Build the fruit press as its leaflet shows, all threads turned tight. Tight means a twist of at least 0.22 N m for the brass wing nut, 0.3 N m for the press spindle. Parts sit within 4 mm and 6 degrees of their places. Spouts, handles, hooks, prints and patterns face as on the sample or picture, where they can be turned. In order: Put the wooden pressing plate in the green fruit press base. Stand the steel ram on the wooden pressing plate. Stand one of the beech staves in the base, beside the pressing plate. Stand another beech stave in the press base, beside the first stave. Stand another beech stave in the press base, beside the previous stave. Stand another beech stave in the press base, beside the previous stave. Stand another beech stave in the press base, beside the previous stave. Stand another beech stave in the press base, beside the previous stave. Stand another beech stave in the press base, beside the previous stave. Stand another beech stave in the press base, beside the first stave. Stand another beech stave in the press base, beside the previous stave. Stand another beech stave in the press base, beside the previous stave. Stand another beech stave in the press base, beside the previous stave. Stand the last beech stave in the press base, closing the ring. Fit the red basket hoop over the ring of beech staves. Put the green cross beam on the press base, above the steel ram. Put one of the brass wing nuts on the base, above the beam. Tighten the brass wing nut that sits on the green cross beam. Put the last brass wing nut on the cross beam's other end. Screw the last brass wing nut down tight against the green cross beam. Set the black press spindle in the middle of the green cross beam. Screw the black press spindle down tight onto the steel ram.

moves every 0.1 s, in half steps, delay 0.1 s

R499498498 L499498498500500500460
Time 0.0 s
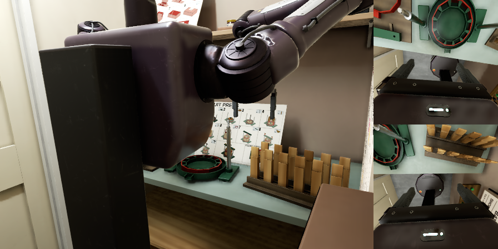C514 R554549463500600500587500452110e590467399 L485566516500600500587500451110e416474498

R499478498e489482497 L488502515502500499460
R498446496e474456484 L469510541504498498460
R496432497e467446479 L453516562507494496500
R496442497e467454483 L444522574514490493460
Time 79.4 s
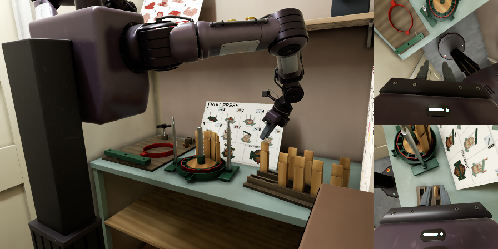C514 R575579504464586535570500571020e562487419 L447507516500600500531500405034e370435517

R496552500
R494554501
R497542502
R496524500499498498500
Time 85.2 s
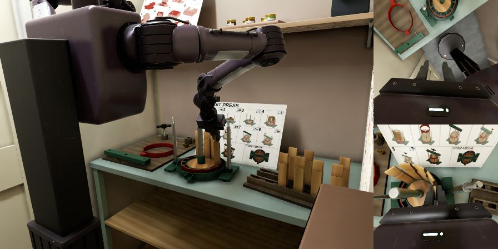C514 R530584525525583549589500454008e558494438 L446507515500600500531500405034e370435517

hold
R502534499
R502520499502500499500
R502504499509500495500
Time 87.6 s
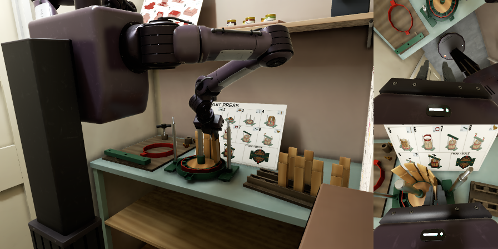C514 R528582522529576559589501454008e559494433 L447507516500600500531500405034e370434517

R499512491
R503504489498500501500
R506504499490500503500
R507508512482500509500
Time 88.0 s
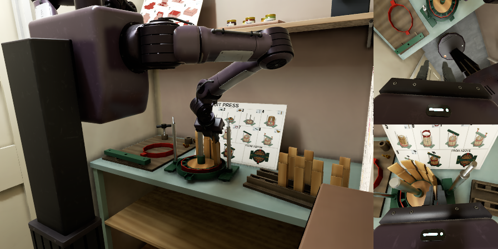C514 R529584521528576558589501455008e559495433 L447507516500600500531500405034e370434517

R508514516479502508500
R505518516484502508500
R503520510
R500518504e494506513
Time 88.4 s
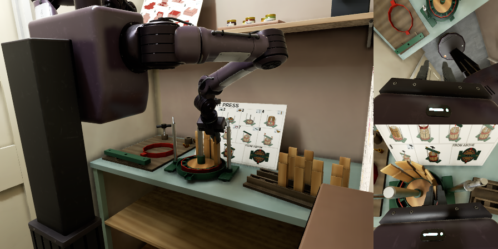C514 R531588525524585546589501454008e557496439 L447507516500600500531500405034e370434517

R500510500e496498509
R499504498e499502503
Re497504502
hold
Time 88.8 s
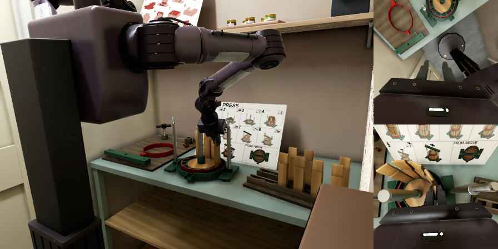C514 R531590525524585547589501454008e557496440 L446507516500600500531500405034e370434517

hold
R499504498500500500512
hold
hold
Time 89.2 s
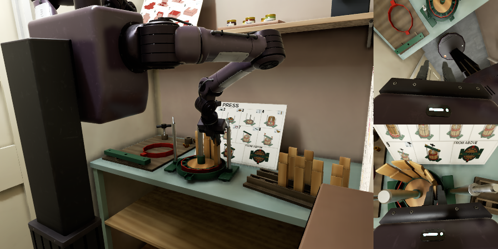C514 R531590525524585546589500454008e557496440 L447507516500600500531500405034e370434517

hold
hold
R501504497
hold
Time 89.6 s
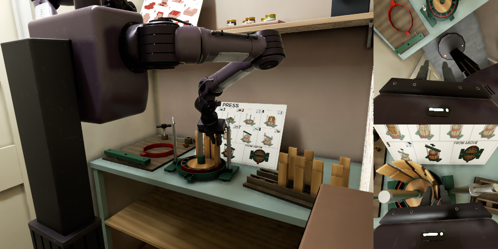C514 R530590526524585547589500454020e557496440 L446507516500600500531500405034e370434517

hold
R501472497
R500440496500498500500
R499418494500496500500
R498418485498490501500e510462473
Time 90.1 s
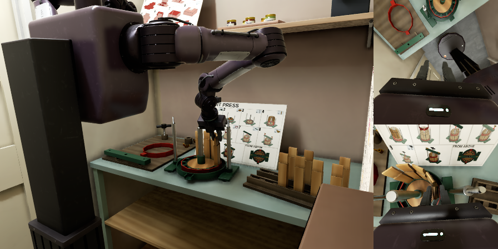C514 R531582525523585547589500455020e558491437 L447507516500600500531500405034e370434517

R499424468495480503500e514458457
R501438451489472504500
R508452435486468504500
R514464426484466505500
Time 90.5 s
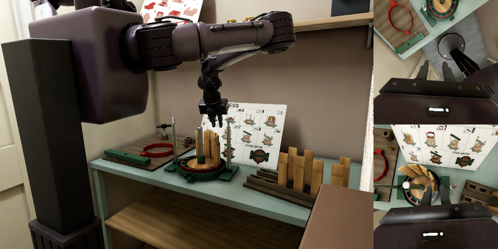C514 R531566517514588545595500470020e561484424 L446507516500600500531500405034e370435517

R523476426484466505500
R533484427485466502500
R543492432484466500500
R553500440484466500500
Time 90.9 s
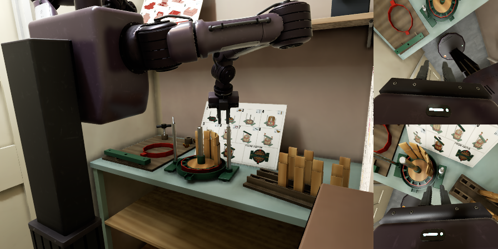C514 R537562501501593536600500496020e562484406 L447507516500600500531500405034e370435517

R562508447485468498500e497500467
R565512452485468498500e498496480
R568516457485466498500e499496494
R569520459485466495500
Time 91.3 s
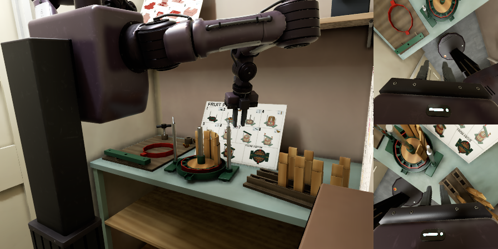C514 R551564490494597525598501521020e561484400 L447507516500600500531500405034e370435517

R568522462484466493500
R567526460486466492500
R564528459486466492500
R562532456486466492500
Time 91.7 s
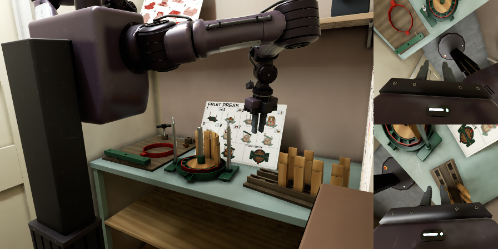C514 R567569481494599512589500545020e561484402 L447507516500600500531500405034e370435517

R559536455488466491500
R555538456489468490500e502500511
R544534460492472491500e501496509
R531528470493478492500e501502506
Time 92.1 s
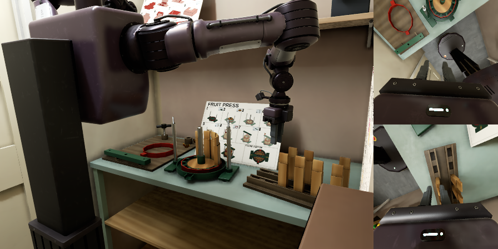C514 R580578472498600502575500566020e562484403 L447507516500600500531500405034e370434517

R514516485e501504506
R502504496499496498500
hold
hold
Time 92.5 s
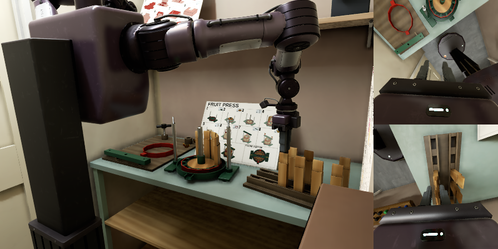C514 R584581469500600500570500572020e562485404 L447507516500600500531500405034e370435517

hold
hold
R496498500
R497498502
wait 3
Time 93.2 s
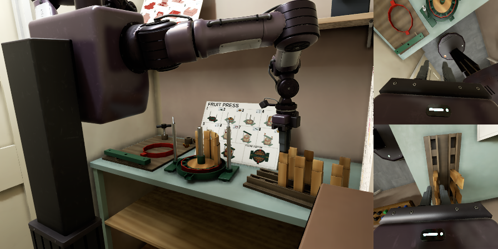C514 R583581469500600500570500572020e562485404 L447507516500600500531500405034e370435517

R494522501
R493546504
R497552502
R498544501
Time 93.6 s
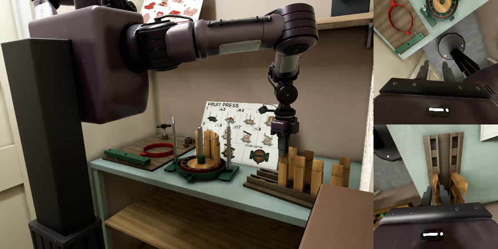C514 R583589470500600500570500571020e562487407 L447507516500600500531500405034e370435517

R497526499
hold
R496496498502500499500
R497496499502500499480
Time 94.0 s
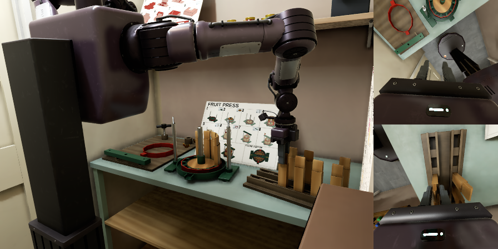C514 R583593470500600500570500572020e562489407 L447507516500600500531500405034e370435517

hold
hold
R497498499
hold
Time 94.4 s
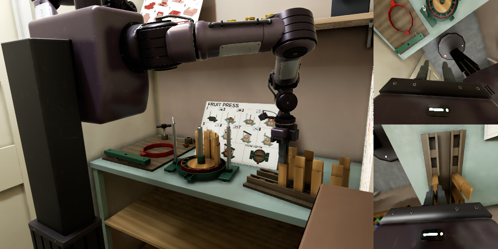C514 R583593470500600500570500572008e562489407 L447507516500600500531500405034e370435517

hold
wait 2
R497466499
R496434500
R492418502500496500500
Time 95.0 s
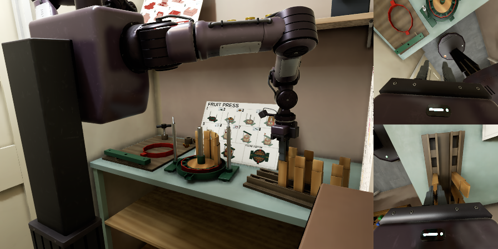C514 R583586470500600500570500572008e562487405 L447507516500600500531500405034e370435517

R484418505500490500500e497472495
R470424516497480499500
R455434527496468498500
R443446537498464497500
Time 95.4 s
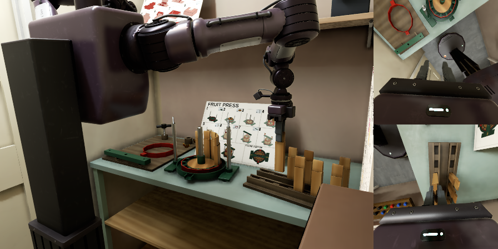C514 R577570474501600499558500581008e561481405 L447507516500600500531500405034e370435517

R436456541498464497500e496462537
R431466541498462497500e494458545
R430472542498462497500
R428480543498464497500e492470556
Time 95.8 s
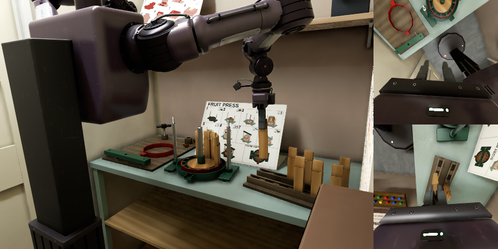C514 R563562483504600499533500594008e560474413 L447507516500600500531500405034e370435517

R427484546500464496500e488466558
R427490546501464497500e486474559
R426496549501464497500e486482562
R426502549500464496500e483488569
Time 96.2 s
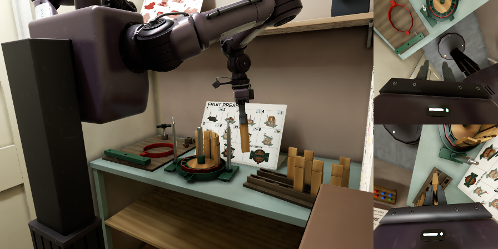C514 R548560493507600500506500600008e558468425 L447507516500600500531500405034e370434517

R428508548500464496500e480492568
R432516545501464497500e479498566
R433524544502462496500e476500565
R437536542502462496500
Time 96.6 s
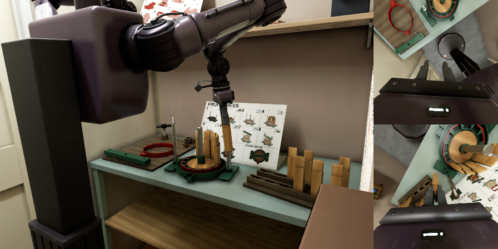C514 R532564504510599502477500597008e553467440 L447507516500600500531500405034e370434517

R443546541501464497500
R448556538501464497500e479534559
R456562531502466496500
R472558519503474498500
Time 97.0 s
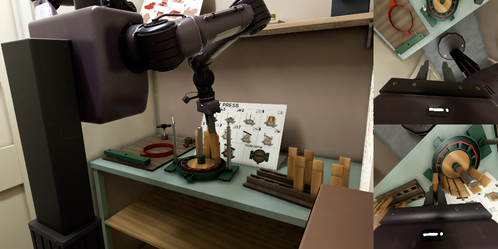C514 R521576513512599506452501588008e548473453 L446507516500600500531500405034e370435517

R487548510502484499500
R496526500502492499500
hold
R501498497
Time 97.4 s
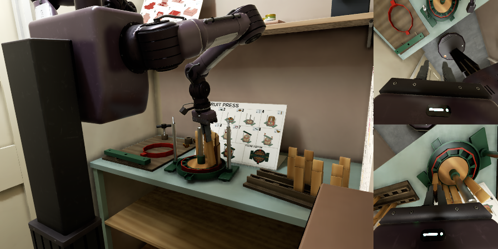C514 R519583514512599508445500583008e547476456 L447507516500600500531500405034e370435517

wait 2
R499498498
hold
R501498497
hold
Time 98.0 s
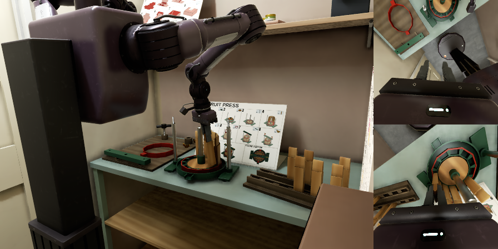C514 R520583514512599508445500584008e547477456 L447507516500600500531500405034e370435517

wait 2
R498508497501502502500
R497518495
R496514489
R496504486498500501500
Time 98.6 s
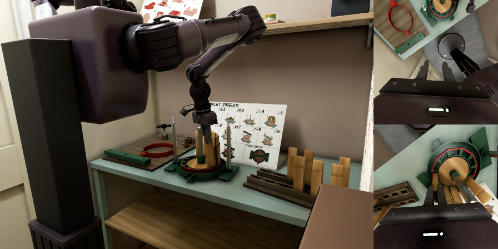C514 R519585514511599508446499584008e547478456 L446507516500600500531500405034e370435517

R503502493495500508500
R511506503492500514500
R516512507489500516500
R514516508489500513500
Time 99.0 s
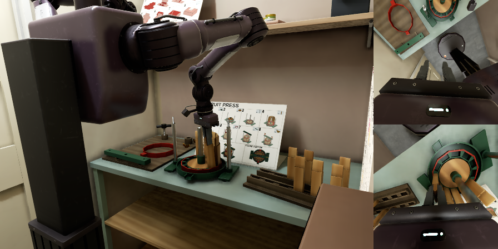C514 R521587514504600504446499584008e548480455 L446507516500600500531500405034e370435517

R508520505
R503518501
R500510500
hold
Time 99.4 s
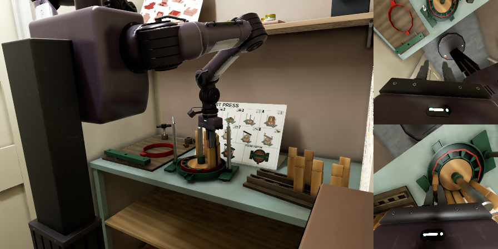C514 R522590515499600500446499584008e548482456 L446507516500600500531500405034e370435517

hold
hold
R502504499500500500512
hold
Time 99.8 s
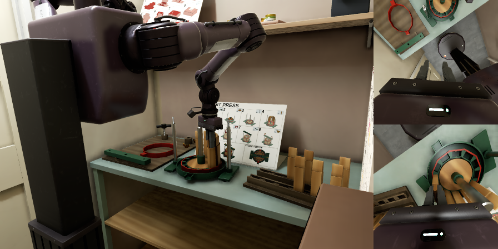C514 R522590515499600500446500584008e547482456 L446507516500600500531500405034e370435517

hold
hold
hold
hold
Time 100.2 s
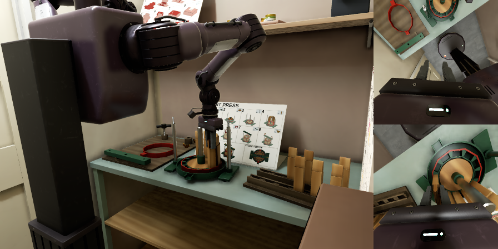C514 R522591515499600500446500584020e547483456 L447507516500600500531500405034e370435517

hold
hold
hold
hold
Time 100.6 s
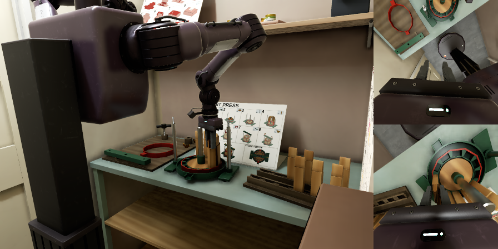C514 R522591515500600500446500584020e547483456 L446507516500600500531500405034e370435517

hold
hold
hold
R498466497
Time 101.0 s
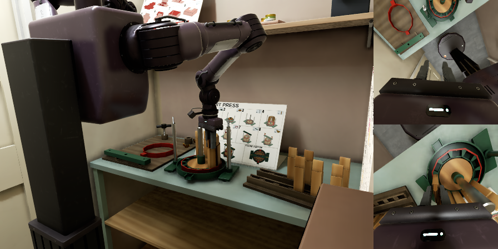C514 R522591515499600500446500584020e547483456 L447507516500600500531500405034e370435517

R501436497
R504424495500498500500e502456485
R508430493500492500500e501458483
R522440489500480500500e506464475
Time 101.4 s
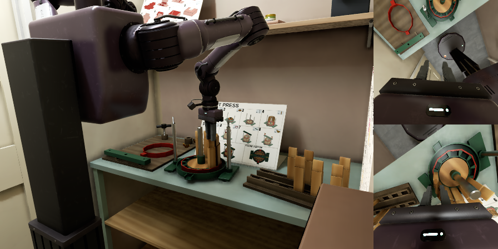C514 R523578515500600500445499583020e549474452 L446507516500600500531500405034e370435517

R532452483500470500500e509470472
R542460480500466500500e509474472
R547468477500464500500e509476469
R552476474500464500500
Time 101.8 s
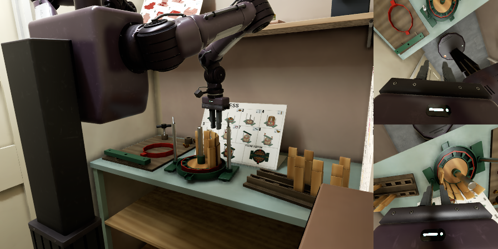C514 R531568512499600500427499569020e551468445 L447507516500600500531500405034e370434517

R552482474500464500500
R554488473500464500500
R554492473499464498500e514510473
R554498473499464498500
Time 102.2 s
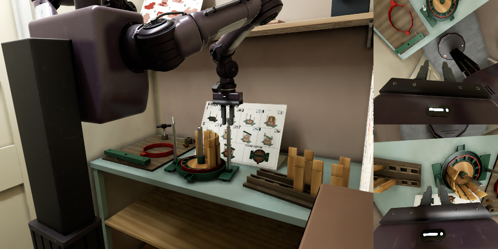C514 R543565506499600500411499546020e554467437 L447507516500600500531500405034e370435517

R554500473500462500500
R554502473500462500500
R554504473500464500500e511514479
R552508474500464500500e511518479
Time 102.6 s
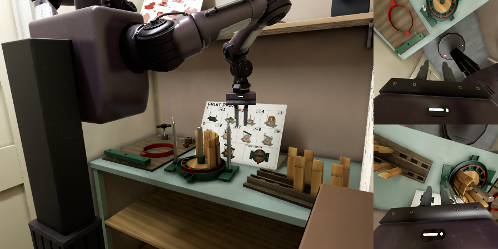C514 R555565501499600500402499520020e557468430 L447507516500600500531500405034e370434517

R552512474500464500500e510520482
R553512475501464497500e510522485
R553514475501464497500
R550514475500464500500
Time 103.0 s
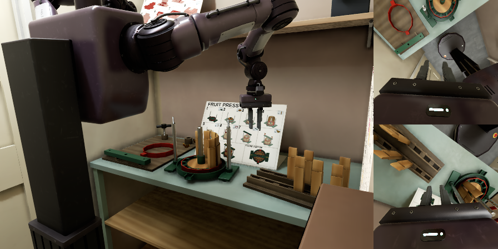C514 R567568495500600500400500492020e559472425 L447507516500600500531500405034e370435517

R550514475500464500500e507520491
R551516476500462500500
R551520476500462500500e504520500
R549520477500464500500e504522500
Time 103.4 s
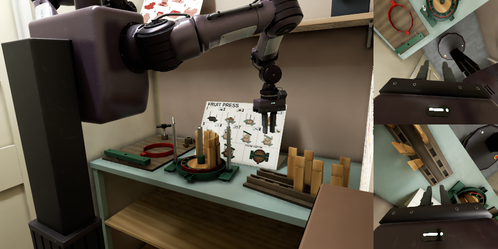C514 R579572490499600500406499465020e560475423 L447507516500600500531500405034e370435517

R549520477499464498500e504526500
R549520477501464497500e504524502
R547522477502464499500
R542522480500468500500
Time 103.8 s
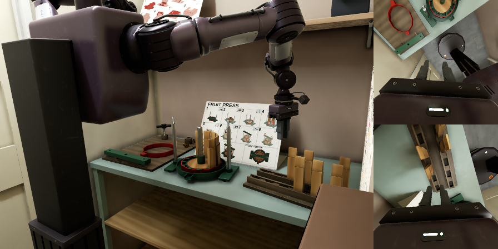C514 R591577485500600500419500441020e561480422 L447507516500600500531500405034e370435517

R533520485500474500500
R516510492502484499500
R502500496
hold
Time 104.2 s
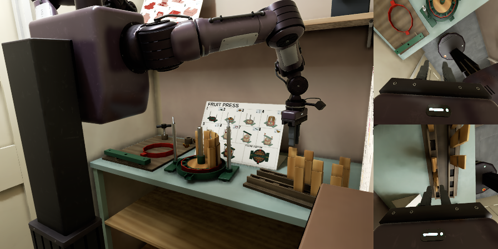C514 R597581483500600501430500429020e561481423 L447507516500600500531500405034e370435517

hold
hold
hold
hold
R496498500
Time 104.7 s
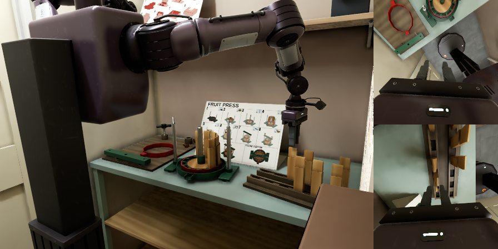C514 R597581483500600501430500429020e561481423 L447507516500600500531500405034e370435517

hold
hold
hold
R496524500e501526513
R496550500500502500500e499538522
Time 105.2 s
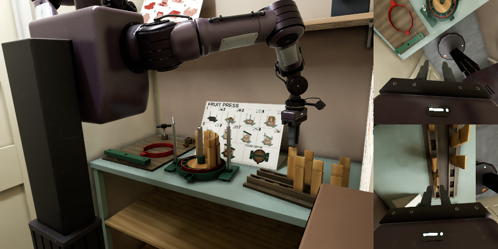C514 R596583483500600501430501429020e561483423 L447507516500600500531500405034e370434517

R495556499498504501500e501534521
R496542500
R496522500
hold
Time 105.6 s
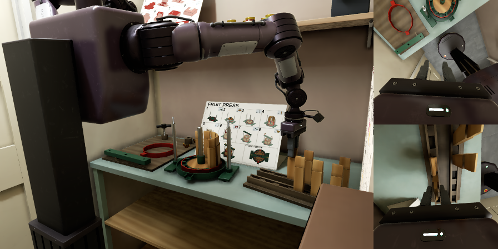C514 R596593483499600500429499430020e561488426 L447507516500600500531500405034e370435517

hold
R496496498501500497480
hold
R497498499500500500500
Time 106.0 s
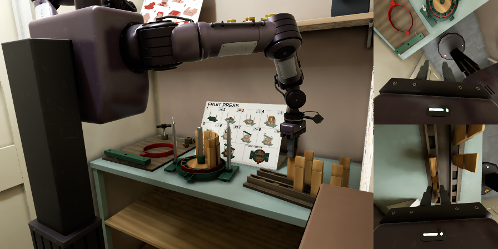C514 R596593483500600500429500430018e561488426 L447507516500600500531500405034e370435517

hold
hold
hold
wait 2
R496466498
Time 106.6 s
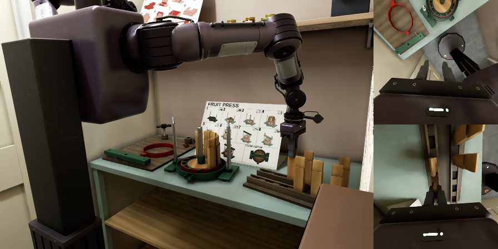C514 R596593483500600500429500430008e561488426 L447507516500600500531500405034e370435517

R495434499
R483418503
R466420506500496500500
R439430515500484500500
